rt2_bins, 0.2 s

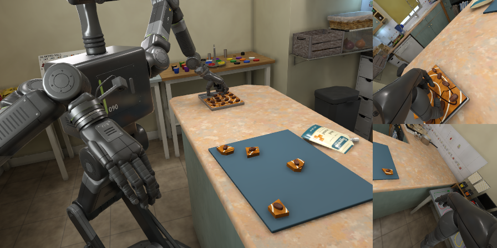R 400 -267 1133, 0 0 -100, 100 0 0, 96, tips 15 -12 123, 21 106 124, 4 106 125, -13 107 122, -28 104 102. L 35 618 961, 0 1 -100, -76 -65 0, 18, tips 17 -24 107, 17 -71 108, 7 -43 74, -10 -41 64, -21 -39 58. Base. Camera 781 -538 1458, -58 69 -42, 79 60 -10

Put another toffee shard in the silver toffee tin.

0 128 128 128 128 128 128 0 128 128 128 128 128 128 128 128 128 128 128 128 128 128 128 169 113 128 128 128 99 207 128 128 128 128 128 128 128 128 128 128 128 129 128 128 128 128 128 128
